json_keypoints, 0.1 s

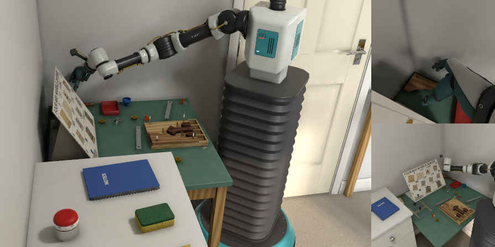R 309 -814 138, 34 -32 -88, -69 -72 0, 91, tips 14 -7 124, 24 100 125, 6 100 125, -10 40 66, -21 39 59. Base. Camera 1699 440 978, -79 -38 -49, -46 89 6
{"arm": {"points": [268.2, -775.4, 244.3, 347.3, -774.0, 138.3, 270.1, -854.5, 138.3], "thumb": [14.4, -6.7, 124.4], "index": [23.8, 99.7, 125.4], "middle": [6.3, 99.9, 125.4], "ring": [-9.7, 40.4, 66.2], "little": [-21.0, 39.1, 59.2]}, "base": [0.0, 0.0, 0.000]}

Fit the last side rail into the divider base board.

{"arm": {"points": [267.6, -776.0, 217.2, 346.7, -774.8, 111.3, 269.8, -855.1, 111.2], "thumb": [14.5, -6.6, 124.4], "index": [23.8, 99.9, 125.3], "middle": [6.2, 100.0, 125.4], "ring": [-9.8, 40.1, 65.7], "little": [-20.7, 39.1, 59.3]}, "base": [0.0, -0.1, 0.000]}
